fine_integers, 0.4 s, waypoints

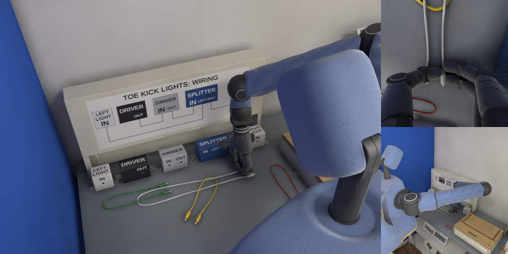R 683 -223 3, -14 2 -99, 98 -13 -14, 4, tips 0 -17 159, 15 6 160, -15 13 159. Base. Camera -168 310 1030, 73 -28 -63, -40 -91 -6
68320,-22325,328,-22757,-20027,1348,438,0,-1717,15888,1517,633,16028,-1517,1310,15920,0,0,0

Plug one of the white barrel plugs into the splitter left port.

68303,-22315,463,-22749,-20017,1357,0,0,-1266,15688,1517,491,15922,-1517,1106,15920,-2,1,1
